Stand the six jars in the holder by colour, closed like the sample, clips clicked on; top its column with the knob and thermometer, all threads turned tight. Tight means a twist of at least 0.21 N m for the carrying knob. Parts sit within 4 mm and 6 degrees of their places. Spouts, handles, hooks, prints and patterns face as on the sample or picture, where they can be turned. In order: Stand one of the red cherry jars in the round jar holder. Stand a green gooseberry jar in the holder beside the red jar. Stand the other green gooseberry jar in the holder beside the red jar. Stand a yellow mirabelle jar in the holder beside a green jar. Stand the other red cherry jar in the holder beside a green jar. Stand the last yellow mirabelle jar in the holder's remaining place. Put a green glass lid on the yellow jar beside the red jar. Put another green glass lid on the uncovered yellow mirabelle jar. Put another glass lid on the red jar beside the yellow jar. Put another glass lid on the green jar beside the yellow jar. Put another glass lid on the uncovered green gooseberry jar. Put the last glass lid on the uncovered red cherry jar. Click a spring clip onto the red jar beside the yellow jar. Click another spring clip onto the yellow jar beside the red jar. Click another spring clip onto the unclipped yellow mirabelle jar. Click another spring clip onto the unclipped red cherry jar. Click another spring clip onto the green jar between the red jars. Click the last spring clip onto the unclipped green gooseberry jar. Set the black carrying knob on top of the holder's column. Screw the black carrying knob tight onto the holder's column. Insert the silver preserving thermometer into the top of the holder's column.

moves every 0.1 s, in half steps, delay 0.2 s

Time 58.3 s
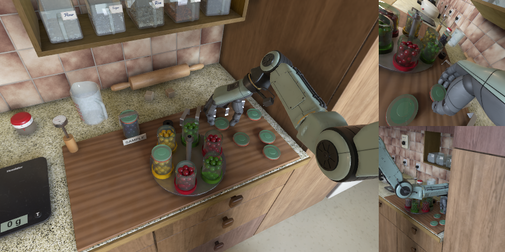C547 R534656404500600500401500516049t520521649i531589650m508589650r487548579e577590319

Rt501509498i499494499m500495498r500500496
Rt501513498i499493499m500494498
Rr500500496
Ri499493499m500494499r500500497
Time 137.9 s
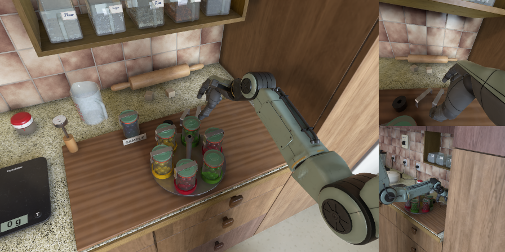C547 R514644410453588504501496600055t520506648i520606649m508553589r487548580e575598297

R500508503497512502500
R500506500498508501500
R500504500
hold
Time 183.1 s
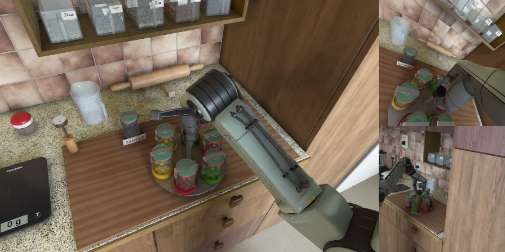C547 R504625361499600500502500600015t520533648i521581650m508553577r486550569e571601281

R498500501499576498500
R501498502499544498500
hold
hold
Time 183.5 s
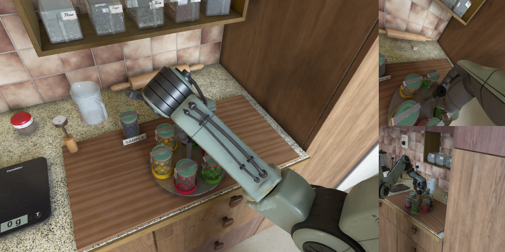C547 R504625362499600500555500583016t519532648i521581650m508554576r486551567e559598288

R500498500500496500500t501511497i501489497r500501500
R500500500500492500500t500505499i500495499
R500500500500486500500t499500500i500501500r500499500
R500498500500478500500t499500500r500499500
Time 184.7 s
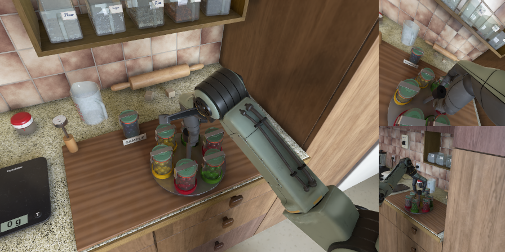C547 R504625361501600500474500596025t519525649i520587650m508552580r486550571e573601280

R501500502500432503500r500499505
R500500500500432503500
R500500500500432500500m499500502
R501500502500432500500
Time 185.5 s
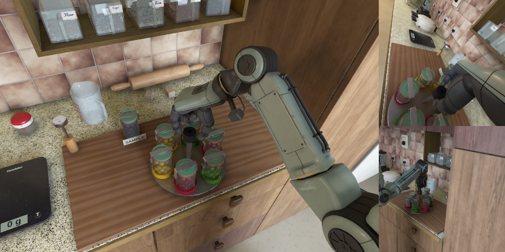C547 R504625361500600500403500525026t519525649i520588650m508552589r486548579e574600288

R498500501497410500500
R498498501497416500500
R498498501499450498500
R499500498499484498500
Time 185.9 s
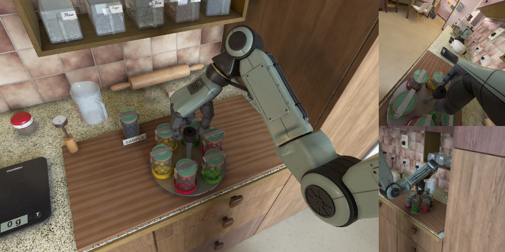C547 R504625362500600500408500461026t519525649i520588650m508552589r486548579e568595303

hold
R500498497500500500500
Rt500502500i500497500
R500500500500504500500t500505500i500494500
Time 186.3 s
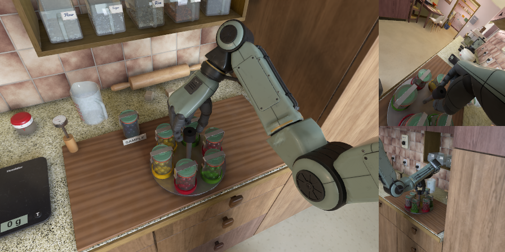C547 R504625362500600500414500448026t519525649i520588650m508552589r486548579e564593309

R500500500500510500500
R502500499500514500500t500504500i501494500
R502500499500524500500t500504500i501494500
R503500500500554500500t500504500i500498500
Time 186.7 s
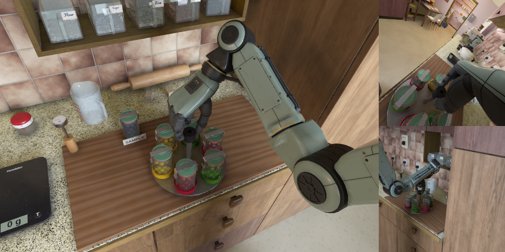C547 R504625362500600500412500452019t519529649i520582650m508552589r486548579e565593308

R503500500500580500500t500502500i500495499
R502500499500588500500t501507498i501490497m500500497r500500498
R502500499500584500500t502511497i502485496m500499496r500500496
R502500499503580500500m500500496
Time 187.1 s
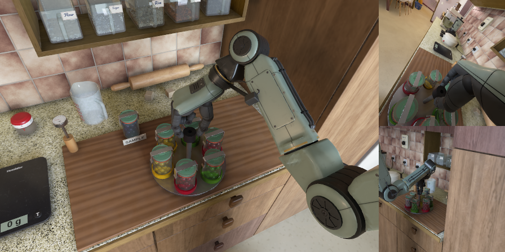C547 R504625362500600499400500495016t519531649i520581651m508552589r486548579e570597299

R502500499503574500500m500500496r500500497
R502498499501572502500m500500496r500500497
R502500499500570500500m500500496r500500497
R502500499502568499500m500500496r500501497
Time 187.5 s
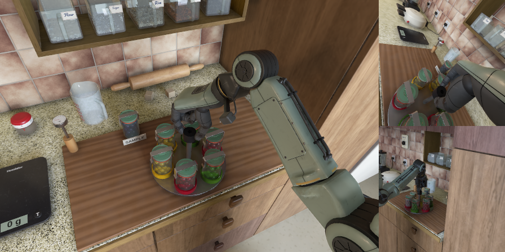C547 R504625362500600499414500551015t519532648i520580650m508552584r486548575e575601285

R502500499502568499500m500500496r500501497
R502500499502568499500
R502500499502568499500m500501497r500501497
R500500497499570498500
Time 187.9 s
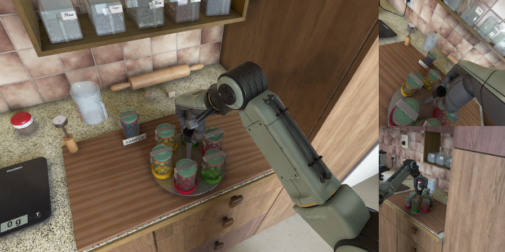C547 R504625362499600499451500587015t519532648i520580650m508552579r486549571e576602279

R500500497499572498500
R499500498500576497500m500501499r500502499
R500500497500582497500
R500500500499586498500
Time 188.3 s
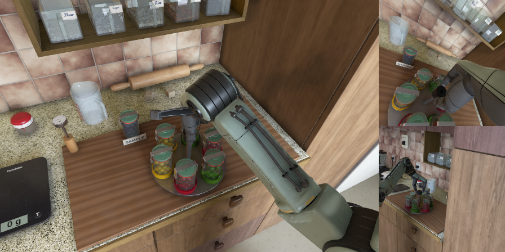C547 R504625362499600500503500600015t520532648i520580650m508553576r486550568e571601281

R500498500499574498500
R500498500499540498500
hold
hold
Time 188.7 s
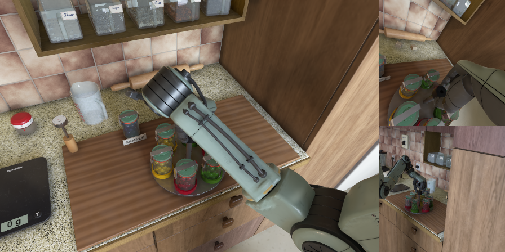C547 R504625362500600500556500583016t519532648i520580650m508554576r486552567e558598288

R500498497500500500500
hold
hold
R502498499500496500500t501506499i501492498
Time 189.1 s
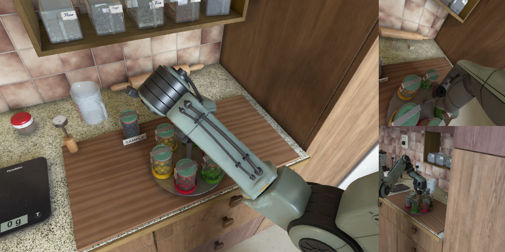C547 R504625362500600500557500582016t520532648i520580650m508554576r486552567e557597289

R502498499500490500500t500501500i500499500
R500498500500486500500t500499500i500501500
R500500500500478500500
R500500497500454500500t499499500i500501500
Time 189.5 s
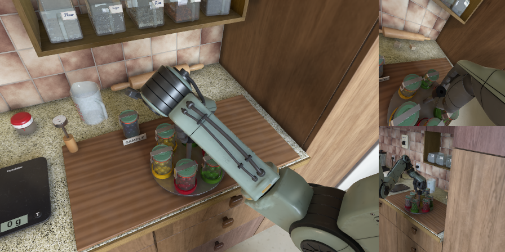C547 R504625362500600500553500585018t520531649i520581650m508554576r486552567e558597288

R500500497500428500500
R502500499500420500500t500496500i500503500
R502500499501424502500t500495500i500505499m500499506r500498505
R500500500501428502500m500498509r500499506
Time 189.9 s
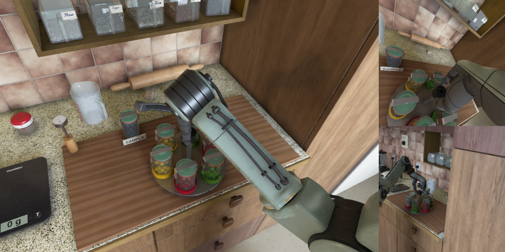C547 R504625361501600499515500599020t520529649i520584651m508554576r486552567e565600284

R500500500500430500500t500499500i500502500m500498509r500499506
R500500500498432501500i500499500m500500507r500499506
R501500502500432503500m500501505r500498505
R503502500501432502500r500498504
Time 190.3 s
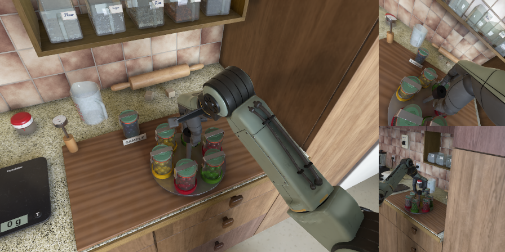C547 R504625361501600500461501592025t520525649i520588650m508552585r486550574e574602280

R503500500500434500500
R501500502498432501500
R500500503498430501500r500500501
R500500503500428500500
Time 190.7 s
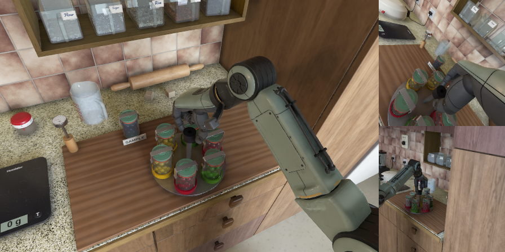C547 R504625361500600500421500561025t520526649i520587650m508553589r487548579e576602281

R501500502500424500500
R500500500499420498500
R500500500499416498500
R498502501499412498500
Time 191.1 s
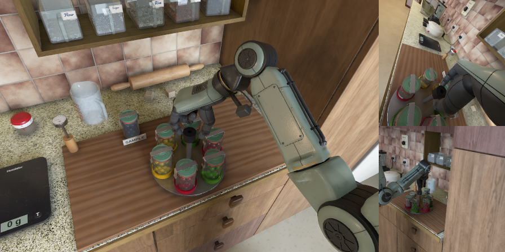C547 R504625362500600501400500509025t520526649i520587650m508553589r487548580e573600291

R498500501497416500500
R500498500497448500500
hold
hold
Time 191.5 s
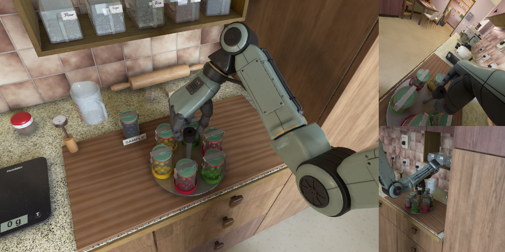C547 R504625362499600501413499450025t520526649i520587650m508553589r486548580e566594307

hold
hold
R498502501499504498500t500502500i500499500
R498502501499508498500t500504500i500496500
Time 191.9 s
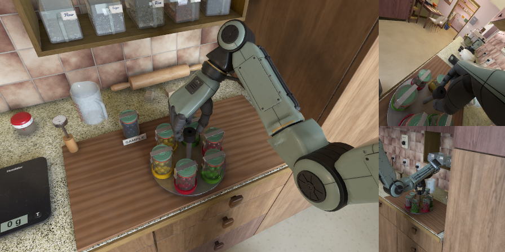C547 R504625361499600500415500448025t520526649i520587650m508553589r486548580e565593309

R500500500502514499500t500504500
R500500500502524499500t500504500i500496500
R502500499500550500500t499504500i500496500
R502500499500578500500t500504500i501496500
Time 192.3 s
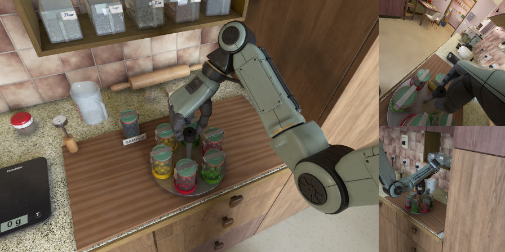C547 R504625362501600500411501455020t520529649i520584650m508553589r486548580e565593308

R502500499501588502500t500499500i500499500
R502500499501584502500t501504499i500495499m499500499r500500499
R502500499501580502500t502509498i501491498m500500496r500500496
R500500500502576499500t502512497i502488497
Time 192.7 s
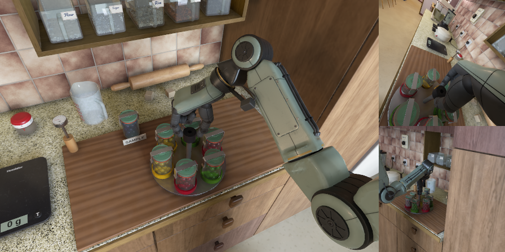C547 R504625362500600499400501510018t519531649i520582650m508553589r486548580e571598295

R500500500502572499500m500500496r500500496
R500500500501568502500t501511498i501487497m500500496r500500497
R500500500501568502500m500500496r500500497
R500500500502568499500m500500496r500501497
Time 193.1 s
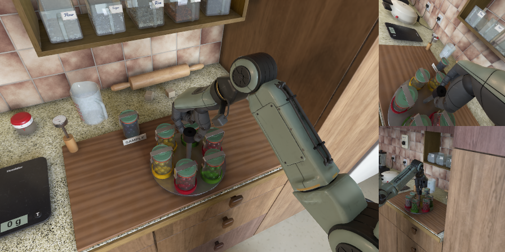C547 R504626362500600499421501562015t519533648i521581650m508553584r487548575e575601283

R500500500502568499500t501512497m500500496r500501497
R500500500500568500500
R500500500500568500500m500501497r500501497
R500500500500570500500
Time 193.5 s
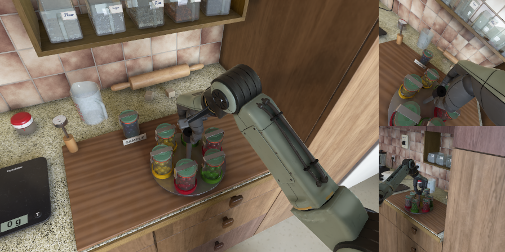C547 R504626362500600499462500592015t519533648i520581650m508553579r486549571e576602279

R500500500499574498500
R500500500499578498500m500500499r500502498
R500500500499582498500
R501500502500578497500
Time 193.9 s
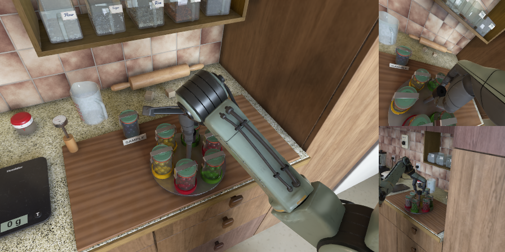C547 R504626362499600499516501599016t519533648i520581650m508554576r486550569e569601282

R501500502502548499500
hold
hold
hold
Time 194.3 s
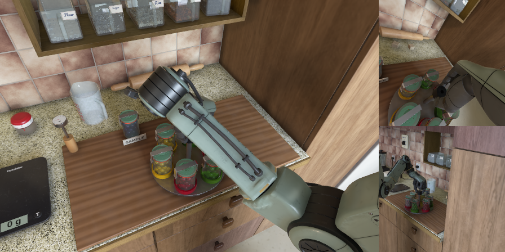C547 R504626362500600501557500582016t519532648i520580650m508554576r486552567e557597288

R500500500499496498500t500508498i501491498
R500500500499492498500t500503500i501498500
R502500499500486500500t499500500i500501500
R502500499498476501500t500499500
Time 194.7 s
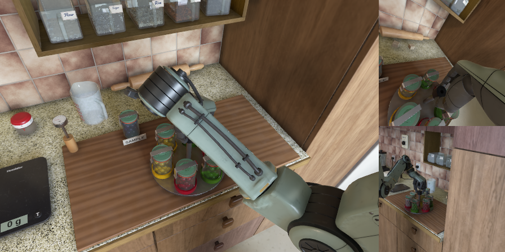C547 R504626362500600500556500583016t519532648i520581650m508554576r486552567e557597288

R502500499498452501500i500501500
R500500500501428502500t500499500
R502500499501422502500t499497500i499503500
R502498499501424502500t499495500i499504500m500499504r500498504
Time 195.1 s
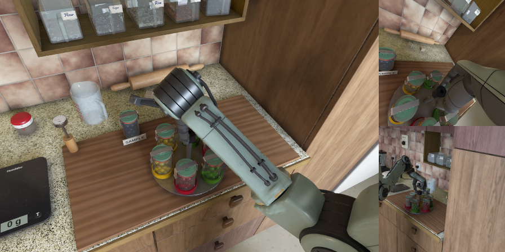C547 R504626362500600499530501595019t520530649i520583650m508554576r486552567e562599286

R500498500501426502500t500495500i500504499m500499507r500498506
R500500500501428502500t500497500i500502500m500500507r500499506
R500500500501432502500m500500507r500499507
R500500500501432502500i500499500m500500506r500499506
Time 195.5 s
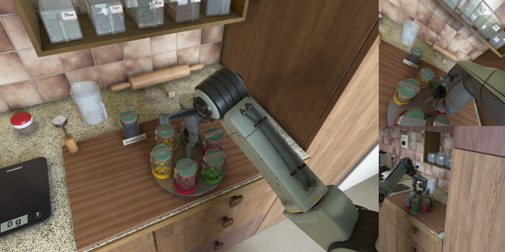C547 R504625361500600499474501596025t519525649i520587650m508553581r487550572e573601280

R501500502500432500500m500500503r500499505
R501500502498434501500m499500503
R501500502498432501500
R501500502500430500500m500500502
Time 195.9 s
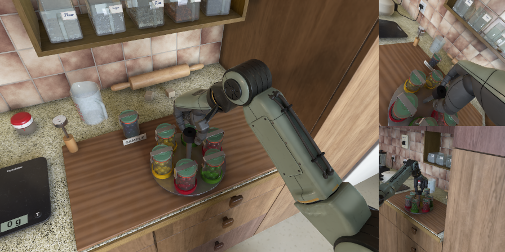C547 R504625361501600500429501571026t519525649i520587650m508553587r487549579e576602280

R501500502500428500500
R500500500498424501500
R498500501497420500500
R500500503499416498500
